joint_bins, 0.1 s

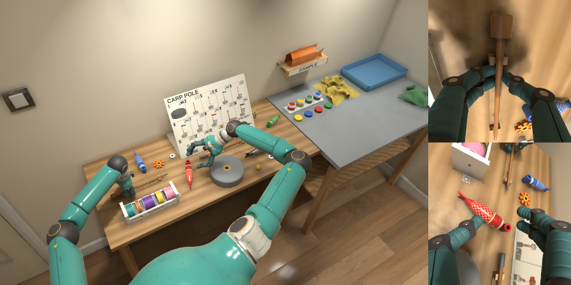R joints 74 91 -53 90 134 -55 -18, 572 -312 111, 27 65 -71, 86 17 49, 50, tips 0 -34 145, 12 33 147, -12 33 147. L joints 100 25 -59 66 62 -86 -123, 632 -15 24, 21 -5 -98, 98 -2 21, 7, tips 0 11 146, 12 -13 147, -12 -13 147. Torso joints 376. Base. Camera -224 57 1151, 59 -34 -73, -50 -87 0

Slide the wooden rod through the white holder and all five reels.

128 128 128 128 128 128 128 101 128 128 128 128 128 128 128 128 128 128 128 128 128 128 128 128 0 128 120 125 128 134 126 128 134 125 128 128 128 128
